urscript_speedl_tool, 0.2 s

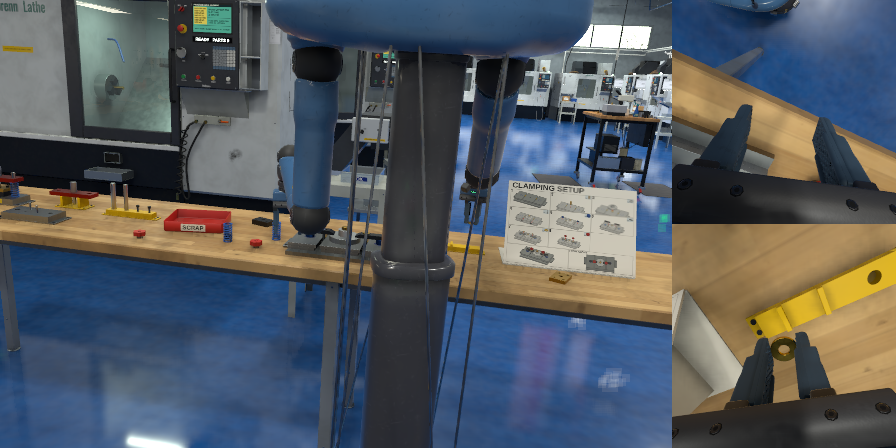R 510 481 1877, 1 100 0, -90 1 45, 25. L -122 471 1606, 0 100 0, -100 0 -8, 62. Base. Camera 600, 1 27 96, 100 -5 0

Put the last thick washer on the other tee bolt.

speedl(in_tool([0.000, 0.000, 0.000, 0.00, 0.00, 0.00]), a=5) # right
rq_move(215) # right
speedl(in_tool([0.000, 0.000, 0.000, 0.00, 0.00, 0.00]), a=5) # left
rq_move(87) # left
set_base([0.011, 0.054, -0.04])
